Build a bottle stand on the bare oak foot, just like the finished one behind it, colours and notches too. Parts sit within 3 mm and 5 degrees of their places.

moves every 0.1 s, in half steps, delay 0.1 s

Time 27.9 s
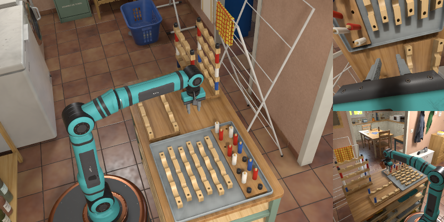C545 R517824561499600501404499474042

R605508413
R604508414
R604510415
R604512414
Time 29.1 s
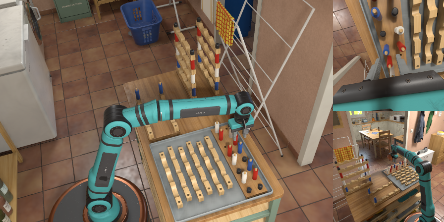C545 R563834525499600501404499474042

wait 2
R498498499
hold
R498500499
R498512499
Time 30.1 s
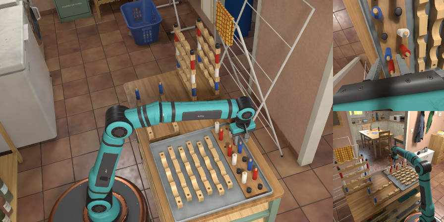C545 R564843525500600500404500474042

R498540499
R498524499
R498508499501502498500
hold
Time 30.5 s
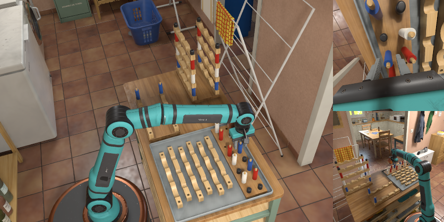C545 R564849525500600500404500474042

R496498499500500500460
R498498499500500500460
R498498499500500500460
hold
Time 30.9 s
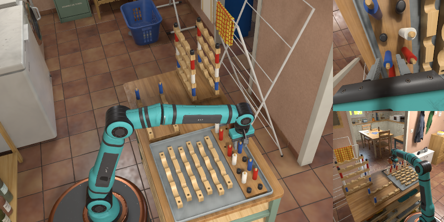C545 R564849525500600500403500474042

hold
R499496498500500500473
hold
hold
R498494499
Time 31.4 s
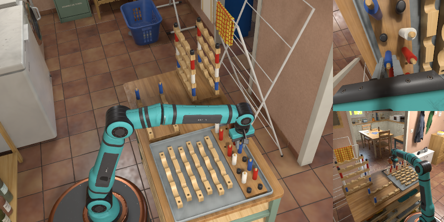C545 R564849524500600500403500474021

R498480499
R496458501
R488432505
R476410512
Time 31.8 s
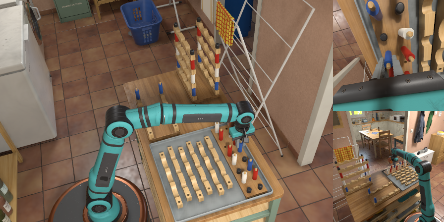C545 R563843525500600500403500474021

R454404525
R432406538
R410422549
R396438557
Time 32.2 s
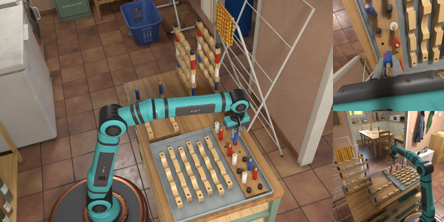C545 R553828531500600500403500474021

R388456561
R384470564
R383484566
R381494566
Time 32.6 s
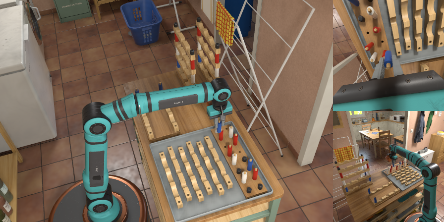C545 R531822543500600500403500474021

R381500566
R381504566
R381506566
R381510566
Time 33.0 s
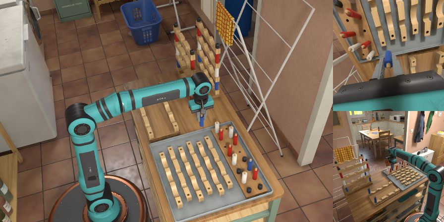C545 R514823553500600500403500474021

R382514564
R384520562
R393524559
R408530552
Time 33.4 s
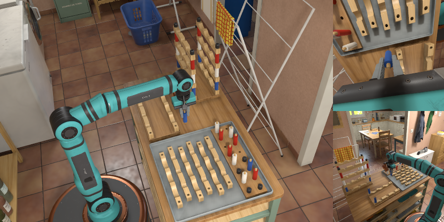C545 R494827564500600500403500474021

R434534536
R461536521
R483526508
hold
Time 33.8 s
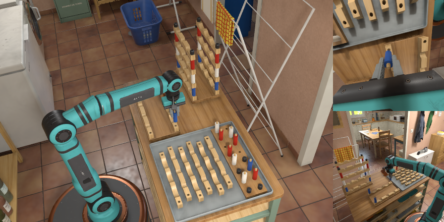C545 R485833570500600500403500474021

hold
hold
R499508498
R499518498
R499524498
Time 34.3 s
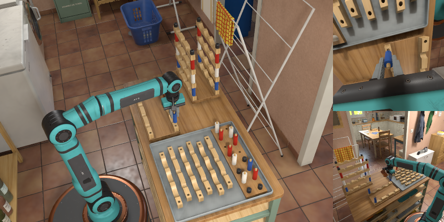C545 R485834570500600500403500474021

R499524498
R498520499
R498516499
R498514499
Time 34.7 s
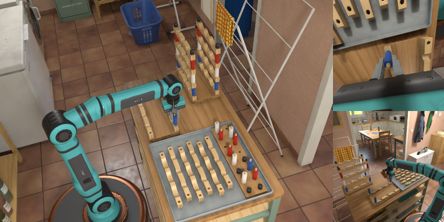C545 R485838569500600500403500474021

R499512498
R499510498
R498508499
hold
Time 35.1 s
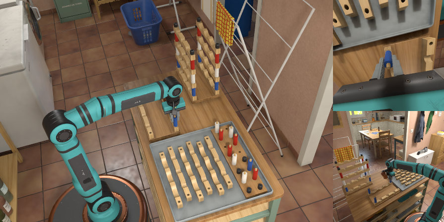C545 R485841569500600500403500474021

R496502499
hold
hold
R498500499500500500521
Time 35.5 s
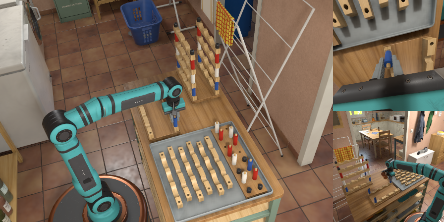C545 R485841569500600500403500474021

R498496499
R498480499
R499458498
R499432498
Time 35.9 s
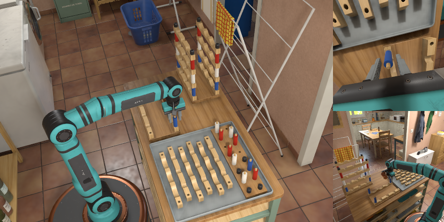C545 R485840570500600500403500474042

R503418497
R517420492
R537434485
R565452474
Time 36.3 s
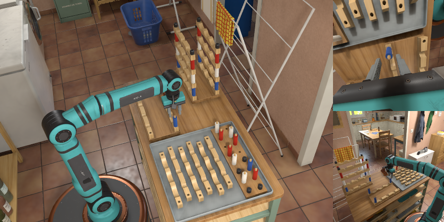C545 R488826568500600500403500474042

R588466464
R606478454
R611486447
R613494441
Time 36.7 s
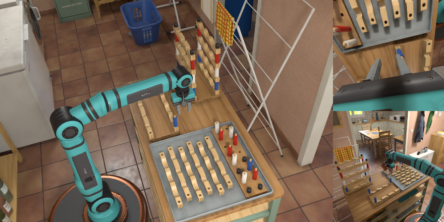C545 R503821563500600501403500474042

R612498437
R610504430
R606506427
R604508422
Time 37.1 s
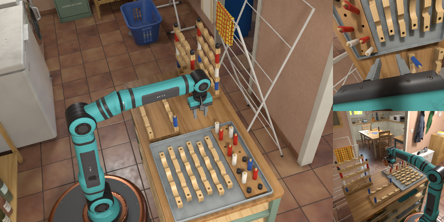C545 R525822550500600501403500474042

R600508419
R597510414
R594510411
R589512408
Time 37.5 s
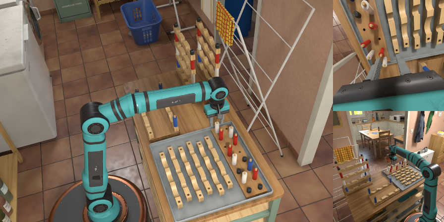C545 R542824536500600501403500474042

R585512405
R582514402
R579516399
R573520395
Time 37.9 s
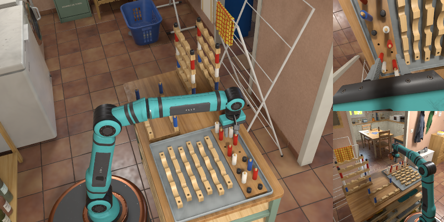C545 R555826522500600501403500474042

R570522394
R559528402
R550532414
R532534440
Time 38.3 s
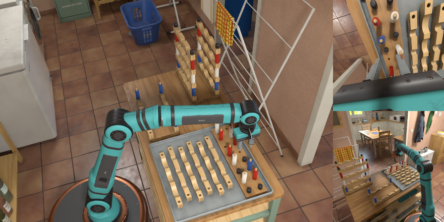C545 R567831504500600501403500474042

R518534465
R506522487
R499510496
hold
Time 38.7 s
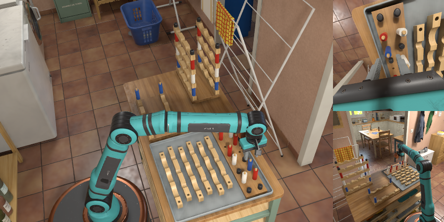C545 R571836498500600500403500474042

R498498499500498500500
hold
hold
R498512501
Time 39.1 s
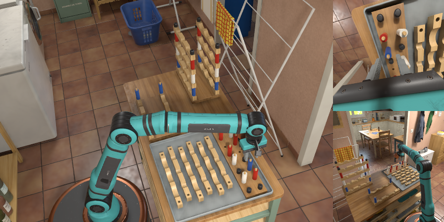C545 R571836498500600500404500473042

R499526502
R499546502
R500554500
R498554499
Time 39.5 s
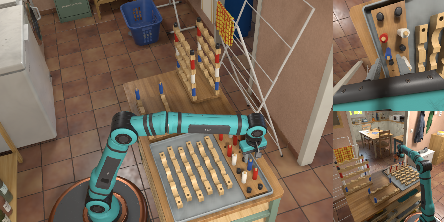C545 R571843498500600500404500473042

R498540499
R498524501
hold
hold
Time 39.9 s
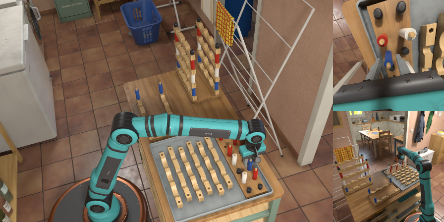C545 R571849498500600500404500473042

R498498499500500500460
R498498499500500500460
R498498499500500500464
hold
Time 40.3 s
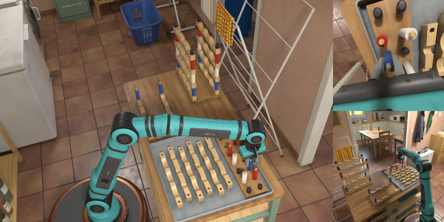C545 R571849498500600500404500473021

R498494499
R498478499
R496460499
R484442500
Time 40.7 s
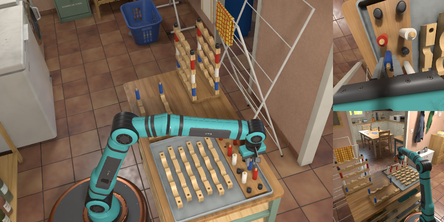C545 R571846498500600500404500473021

R467434499
R435436501
R408444502
R384456505
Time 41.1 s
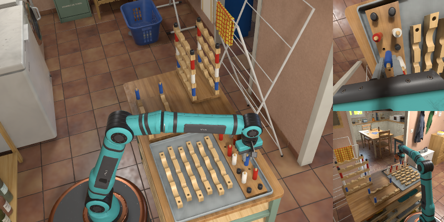C545 R562836498500600500404500473021

R373464509
R367472515
R366478519
R366482525
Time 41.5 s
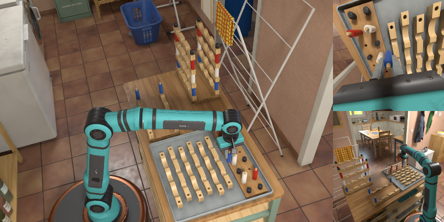C545 R540831500500600500404500473021

R367484532
R367486538
R368488542
R371488547
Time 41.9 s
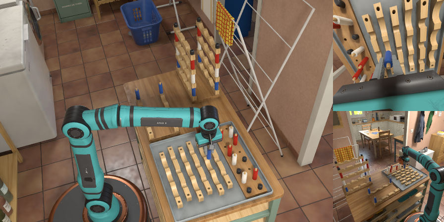C545 R517829506500600500404500473021

R375490555
R377490562
R380490567
R385490572
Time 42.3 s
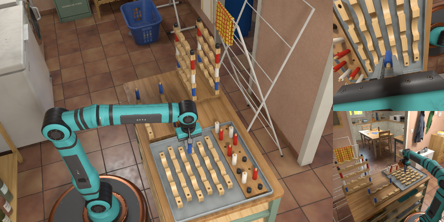C545 R496828516500600500404500473021

R388490577
R392492582
R395494587
R400496593
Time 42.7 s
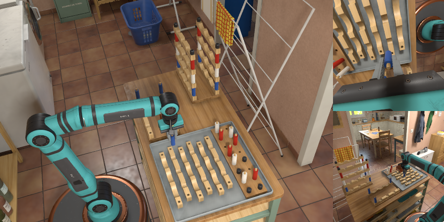C545 R475827532500600500404500474021

R403498596
R406502601
R412504602
R421512599
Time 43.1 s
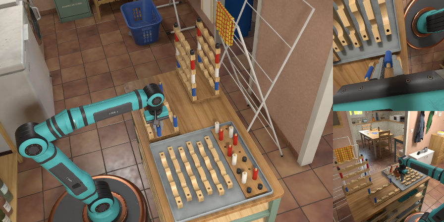C545 R459827549500600499404500473021

R434518590
R453526564
R472530540
R486522519
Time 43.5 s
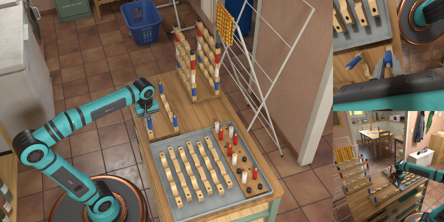C545 R452831559500600500404500473021

hold
hold
hold
R500508500
R501518498
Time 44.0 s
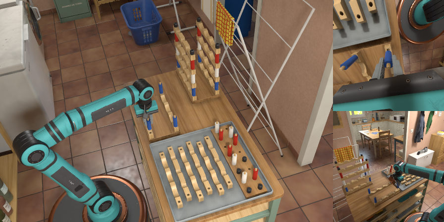C545 R452833560500600500404500473021

R499524498
R498524499501502498500
R498520499
R498518499
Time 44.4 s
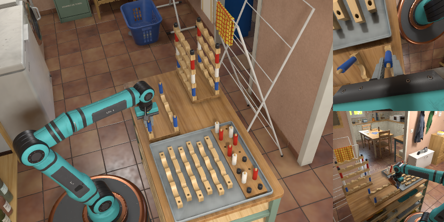C545 R452837560500600500403500474021

R498514499
R498512501
R498510501
R498510499
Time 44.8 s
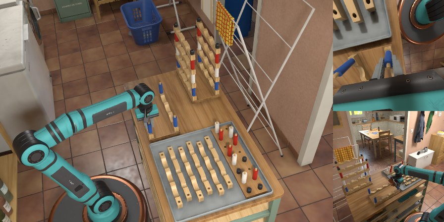C545 R452840560500600500403501474021

hold
R498502499
hold
hold
R498500499500500500521
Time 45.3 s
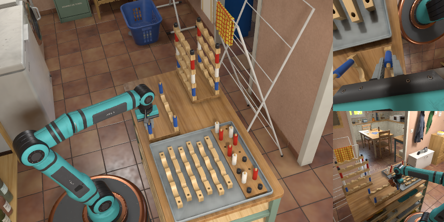C545 R452841560500600500403500474021

R498496499
R498480499
R498458499
R498434499
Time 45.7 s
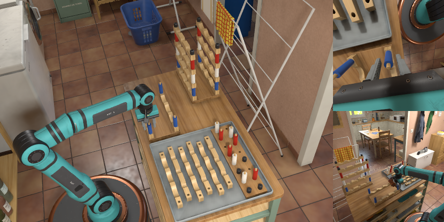C545 R452839560500600500403500474042

R499420498
R499424487
R499440471
R503464443
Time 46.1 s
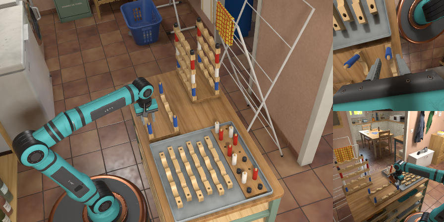C545 R452826558500600501403500474042

R508486417
R513504396
R518516385
R522524380
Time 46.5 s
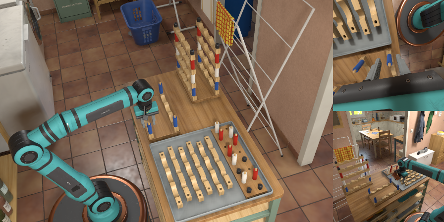C545 R454825545500600501403500474042

R529530377498500499497
R534534379
R540538382
R543540385
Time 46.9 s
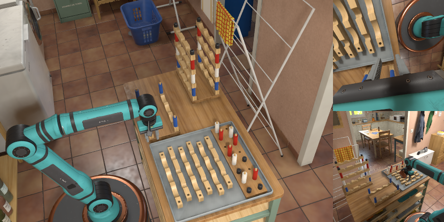C545 R460831522500600502403501474039

R547540386
R552542390
R554546392
R552550404
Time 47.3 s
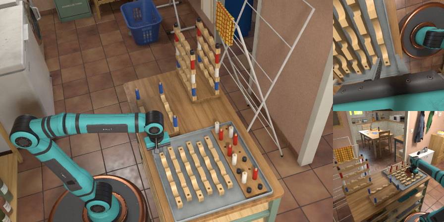C545 R467837505500600502403501474039

R546550421
R531548446
R518542470
R506528487
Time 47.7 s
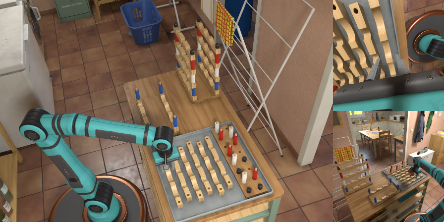C545 R475846493500600501403500474039

R501514496
R498504499498500499500
hold
hold
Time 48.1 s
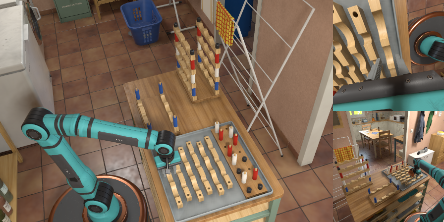C545 R475849492500600500403500474039

R500512500
R500526500
R500546500
R498556499
